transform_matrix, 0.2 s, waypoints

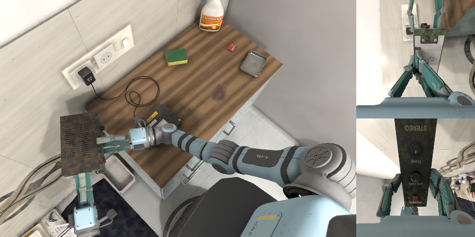R 573 -16 135, 66 74 7, 3 7 -100, 65. L 534 106 171, 77 -64 0, 6 8 -100, 0. Camera 247 53 952, 20 -34 -92, -80 -59 4
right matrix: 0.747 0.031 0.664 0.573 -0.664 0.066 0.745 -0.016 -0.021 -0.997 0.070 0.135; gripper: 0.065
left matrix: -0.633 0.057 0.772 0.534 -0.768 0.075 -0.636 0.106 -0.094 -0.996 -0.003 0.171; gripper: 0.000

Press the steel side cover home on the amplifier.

right matrix: 0.767 0.061 0.639 0.567 -0.642 0.080 0.762 -0.005 -0.005 -0.995 0.100 0.143; gripper: 0.056
left matrix: -0.633 0.058 0.772 0.537 -0.768 0.076 -0.636 0.098 -0.096 -0.995 -0.003 0.171
